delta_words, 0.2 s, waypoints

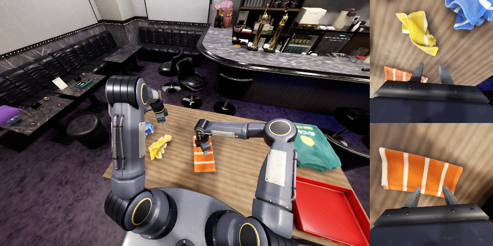R 117 719 380, 12 99 -5, 29 -8 -95, 57. L -140 633 526, 11 99 -4, -21 6 97, 40. Base. Camera 820, 0 76 64, 100 0 0

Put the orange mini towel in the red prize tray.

R right 7 down 8 away 15 tipaway 2 cw 8 tipleft 3 L left 19 up 3 near 10 tipaway 1 cw 7 tipleft 2 B500500500
